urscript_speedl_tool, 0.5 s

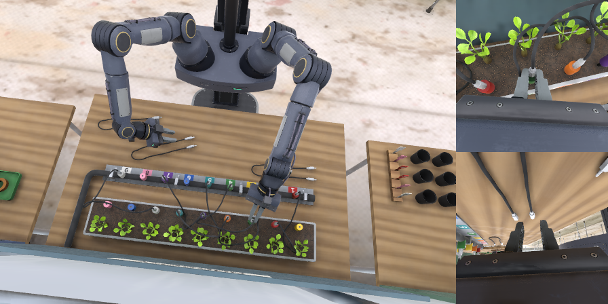R -188 1096 475, 69 71 16, -24 0 97, 27. L 141 1009 124, -27 73 -63, -92 1 40, 10. Base. Camera 1957, 4 94 35, 100 -5 0

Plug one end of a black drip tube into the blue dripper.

speedl(in_tool([0.000, 0.000, 0.000, 0.00, 0.00, 0.00]), a=5) # right
rq_move(193) # right
speedl(in_tool([-0.020, 0.002, 0.016, -0.01, -0.03, -0.01]), a=5) # left
rq_move(255) # left
set_base([0.000, 0.000, 0.000])
